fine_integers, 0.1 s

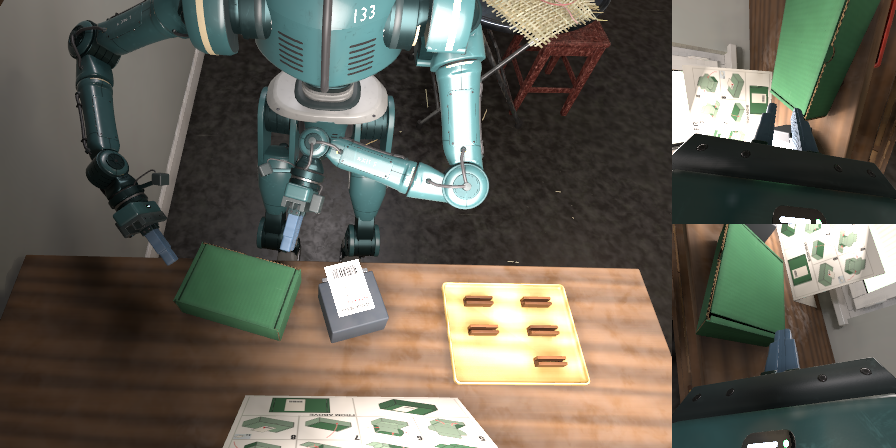R 435 -286 126, 65 61 -46, 58 0 82, 0. L 392 -55 135, 81 -20 -54, -53 13 -84, 22. Base. Camera 814 25 939, -51 2 -86, -5 100 5
43502,-28589,12574,14425,20598,15029,0,39249,-5467,13453,-14408,18447,-10034,2200,0,0,0

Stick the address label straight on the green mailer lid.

44553,-27671,13262,16309,20710,13872,0,37991,-881,13289,-13791,18111,-10779,2200,-1,-9,-2
